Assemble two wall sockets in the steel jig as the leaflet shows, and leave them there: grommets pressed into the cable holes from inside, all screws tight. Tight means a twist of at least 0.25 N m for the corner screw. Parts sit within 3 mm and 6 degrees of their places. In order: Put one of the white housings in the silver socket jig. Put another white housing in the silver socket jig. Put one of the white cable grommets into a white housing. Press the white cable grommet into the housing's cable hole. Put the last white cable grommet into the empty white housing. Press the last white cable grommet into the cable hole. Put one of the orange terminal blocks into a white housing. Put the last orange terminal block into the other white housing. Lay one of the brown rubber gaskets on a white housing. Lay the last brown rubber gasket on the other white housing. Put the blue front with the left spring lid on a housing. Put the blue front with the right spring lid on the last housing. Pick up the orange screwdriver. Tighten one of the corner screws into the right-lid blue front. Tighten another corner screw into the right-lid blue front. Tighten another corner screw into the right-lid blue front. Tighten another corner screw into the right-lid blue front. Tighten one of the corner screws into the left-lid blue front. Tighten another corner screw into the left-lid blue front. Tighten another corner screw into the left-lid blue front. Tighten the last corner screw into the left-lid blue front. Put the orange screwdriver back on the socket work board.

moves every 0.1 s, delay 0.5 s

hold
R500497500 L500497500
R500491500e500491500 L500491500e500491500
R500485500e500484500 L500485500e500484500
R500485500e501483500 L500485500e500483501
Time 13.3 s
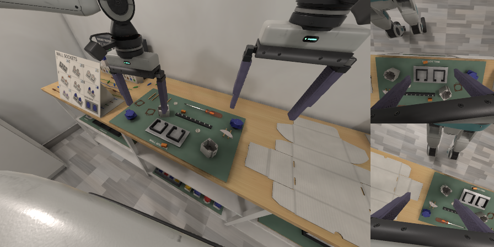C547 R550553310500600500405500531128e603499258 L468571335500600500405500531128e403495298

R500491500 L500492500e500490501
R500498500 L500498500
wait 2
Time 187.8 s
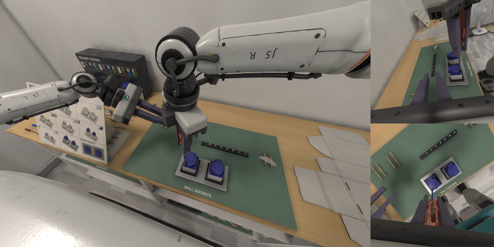C547 R501585303501600501547500412025e570508278 L488584331584555500487519403020e375545282

R501499500500454500500
R500499499500443500500
R500500500500441500500
R500500501500441500500
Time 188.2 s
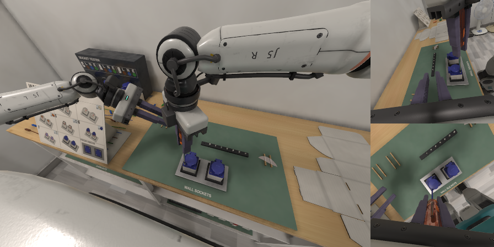C547 R501585303501600501548500412025e571508278 L488584331584555500487519403020e375545282

R500500500500441500500
R500500500500440500500
R501500500500440500500
R500500500500441501500
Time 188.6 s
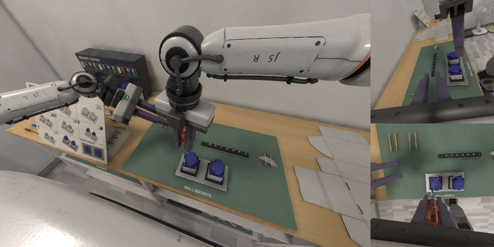C547 R501584303500600500593500462025e572511279 L488584331584555500487519403020e375545282

R500500500500441501500
R500500500500441500500
R500500500500440500500
R500500501500440500500
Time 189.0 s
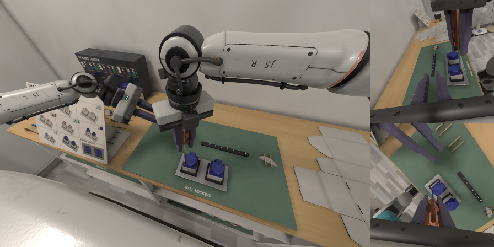C547 R501584303500600500587500549025e573516280 L488584331584555500487519403020e375545282

R500500500500441500500
R500500500500441500500
R500500500500440500500
R500500500500440500500
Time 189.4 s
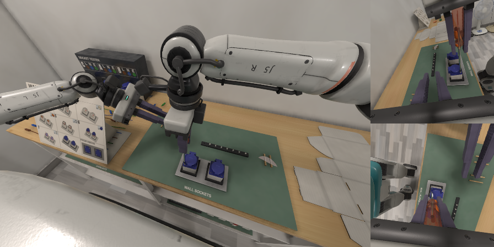C547 R501584303500600500516500599025e573521281 L488584331584555500487519403020e375545282

R499500500500441500500
R499500500500441500500
R500500500500441500500
R500500500500440500500
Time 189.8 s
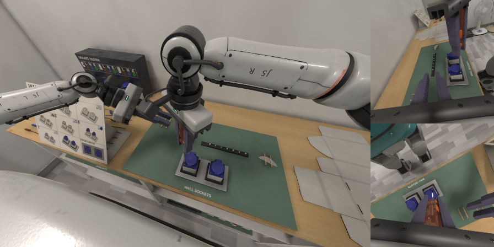C547 R501584303500600500433500574025e573524282 L488584331584555500487519403020e375545282

R500500500500444500500
R500504500500466500500
R500507500500492500500
R500507499500522500500
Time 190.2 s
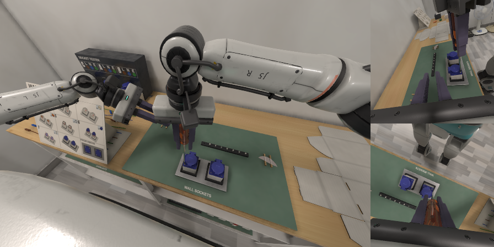C547 R501584303500600500400500494025e573526282 L488584331584555500487519403020e375545282

R500507500500547500500
R500507500500559500500
R499507500501562499500
R499507499501562499500
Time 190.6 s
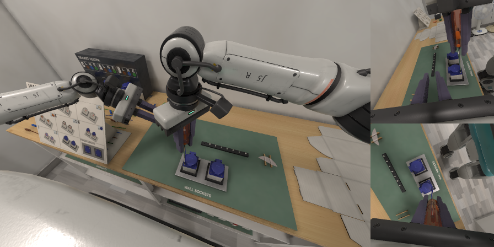C547 R501585303500600500423500436025e573528283 L488584331584555500487519403020e375545282

R500507499501561500500
R501507500501561500500
R501507500501562500500
R500507500501562500500
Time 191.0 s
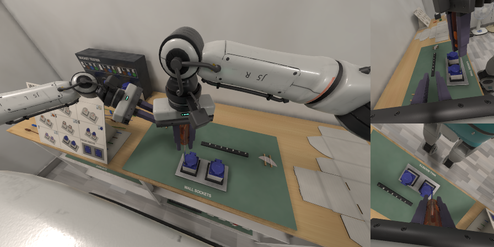C547 R501585303500600500400500497025e572527283 L488584331584555500487519403020e375545282

R500507500501562500500
R501507500501562500500
R501507500501561500500e502493498
R501507500501561500500e501492498
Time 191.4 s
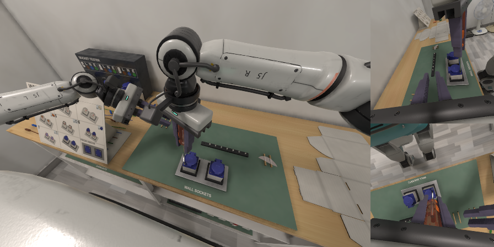C547 R501585303501600501435500576025e572525282 L488584331584555500487519403020e375545282

R500507500501562500500
R500507500501562500500
R500507500501562500500
R500507500501562501500
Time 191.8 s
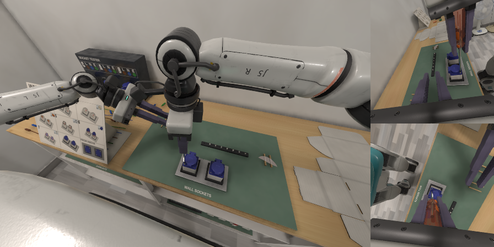C547 R501585303501600501520499598025e572523282 L488584331584555500487519403020e375545282

R500507500501561501500
R500507500501561500500
R500507500501562500500
R500507500501562501500
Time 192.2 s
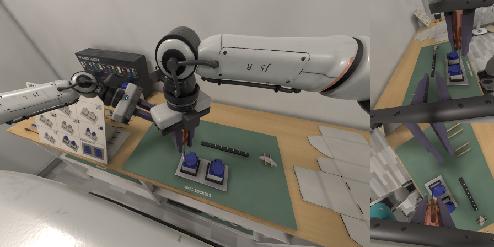C547 R501585303502600501589498545025e572518281 L488584331584555500487519403020e375545282

R500507500501557501500
R500507500500536500500
R500507500500515500500
hold
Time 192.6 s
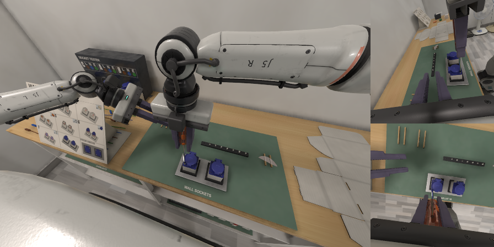C547 R501585303502600501591499458025e571515280 L488584331584555500487519403020e375545282

hold
R501503501499501501500
R502500501499497501500
R502499501499476501500
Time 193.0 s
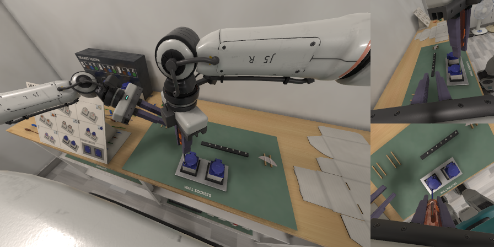C547 R501585303501600501548500412025e571511279 L488584331584555500487519403020e375545282

R501499500500453500500
R500500500500443500500
R500500499500441500500
R500500500500441500500
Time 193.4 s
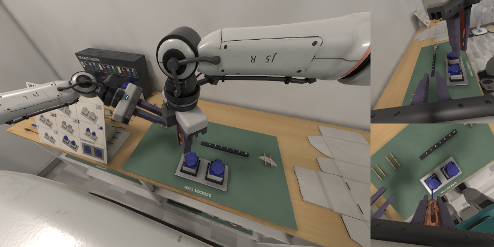C547 R501585303501600500547500412025e571511279 L488584331584555500487519403020e375545282

R501500500500441500500
R500500500500441500500
R500500500500440500500
R500500500500440500500
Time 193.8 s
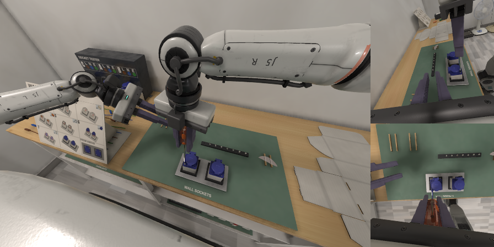C547 R501584303500600500593500462025e573514280 L488584331584555500487519403020e375545282

R500500500500441500500
R500500501500441500500
R500500501499441500500
R500500500500440500500
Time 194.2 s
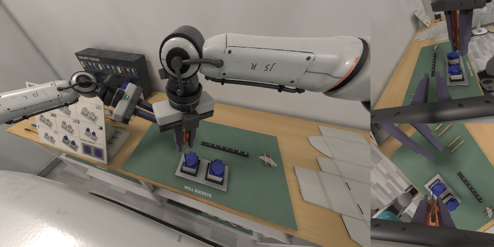C547 R501584303500600500587500549025e573519281 L488584331584555500487519403020e375545282

R500500500500440500500
R500500500500441500500
R500500500500441500500
R500500500500440500500
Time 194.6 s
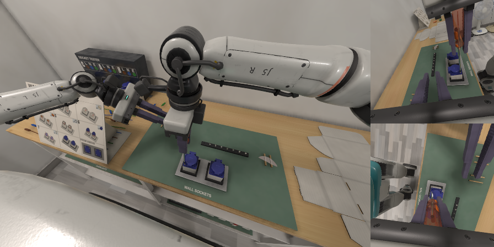C547 R501584303500600500516500599025e573522282 L488584331584555500487519403020e375545282

R500500500500440500500
R500500500500441500500
R499499500500441500500
R499499500500440500500
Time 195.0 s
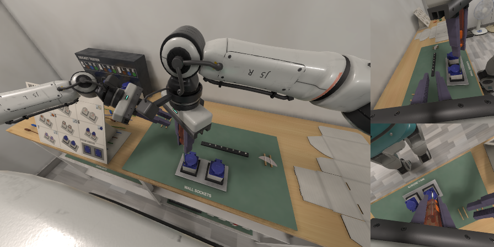C547 R501584303500600500433500574025e573525282 L488584331584555500487519403020e375545282

R500501500500444500500
R500504500500466500500
R500507500500492499500
R500506500500523500500
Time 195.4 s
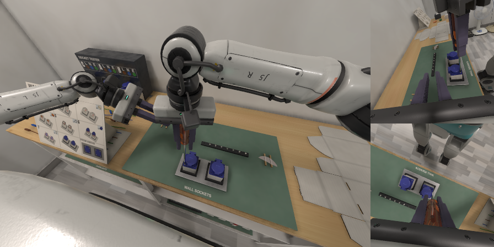C547 R501584303500600500400500493025e573527282 L488584331584555500487519403020e375545282

R500506500500547500500
R500506500500558500500
R499507500501561499500
R499507499501562499500
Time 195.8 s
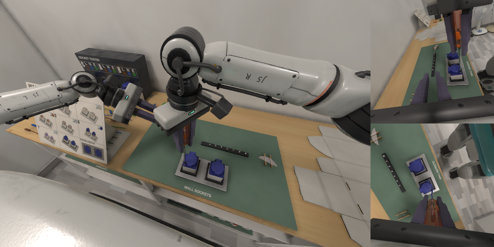C547 R501585303500600500424500436025e573529283 L488584331584555500487519403020e375545282

R500507500501562500500
R501507500501561500500
R501507500501561500500
R500507500501562500500
